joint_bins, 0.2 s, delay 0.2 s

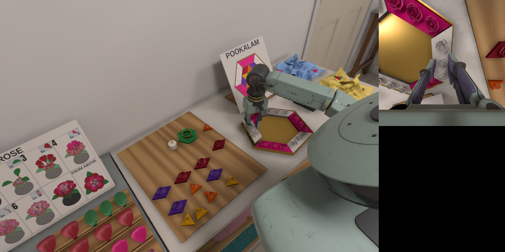R joints 80 107 -73 109 -68 100 -132, 631 -158 62, 0 0 -100, 24 97 0, 27. Torso joints 461. Base. Camera 66 314 761, 69 -23 -68, -41 -90 -12

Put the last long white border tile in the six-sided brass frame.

128 127 127 129 127 127 128 0 128 128 128 128
